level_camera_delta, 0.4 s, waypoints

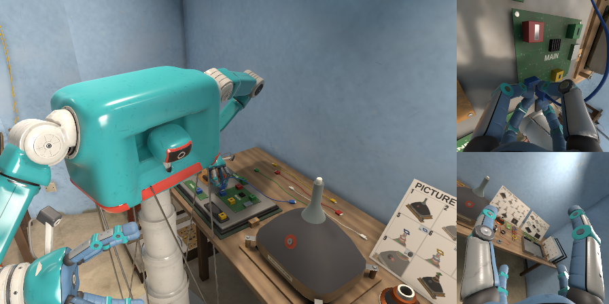R -134 346 304, 96 7 27, 27 -1 -96, 126, tips 0 -73 123, 72 0 123, 0 72 123, -72 0 123. L -33 732 1081, 25 82 -52, 93 -35 -11, 11, tips 0 19 122, 7 0 116, 0 -6 116, -19 0 122. Base. Camera 801, 0 47 88, 100 0 0

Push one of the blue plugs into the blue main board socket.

R500500500 L499504496500500500489t500486493i495500497m500504498r520502489 B500500500
